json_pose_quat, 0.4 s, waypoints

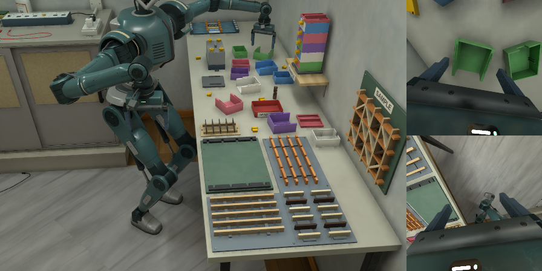R 343 -488 246, 1 0 -100, -90 -43 -1, 110. L 348 695 78, 1 0 -100, -100 0 -1, 110. Base. Camera 971 -1340 960, -36 72 -59, 90 44 -1
{"right": {"position": [0.343, -0.488, 0.246], "rotation": [0.003, -0.845, 0.535, -0.001], "gripper": 0.110}, "left": {"position": [0.348, 0.695, 0.078], "rotation": [0.005, -0.707, 0.707, -0.004], "gripper": 0.110}, "base": [0.000, 0.000, 0.000]}

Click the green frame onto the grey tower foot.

{"left": {"position": [0.355, 0.692, 0.027], "rotation": [0.001, -0.702, 0.712, 0.004]}}
